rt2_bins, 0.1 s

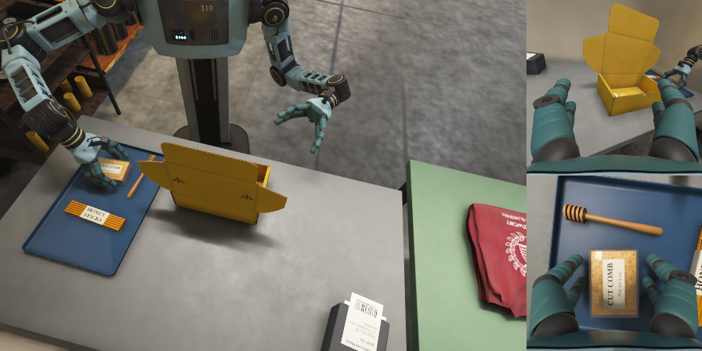R 466 -263 831, 10 41 -90, 97 -23 0, 83, tips 19 -49 131, 19 50 132, -19 49 132, -19 -49 132. L 460 271 958, 70 -71 -7, -69 -70 18, 112, tips 19 66 131, 19 -66 131, -19 -66 131, -19 66 131. Base. Camera 990 49 1603, -52 14 -85, 12 99 9

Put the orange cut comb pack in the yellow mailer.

0 128 128 128 128 128 128 64 128 128 128 128 128 128 128 128 128 128 128 128 128 128 128 128 128 128 0 128 128 128 128 128 128 128 128 128 128 128 128 128 128 128
